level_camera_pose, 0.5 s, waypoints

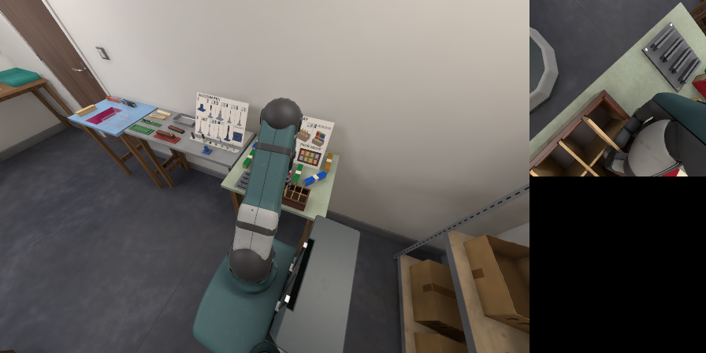R 130 763 564, 58 80 -16, -73 60 33, 0, tips 19 47 119, 18 60 108, 6 43 74. Base. Head -64 50. Camera 855, 0 77 64, 100 0 0
R532691391558580484427560533000t500500500i500500500m500500500 B500500500 E500500

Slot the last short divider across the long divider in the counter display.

R533691391558580484427560533000t499496501i500499500
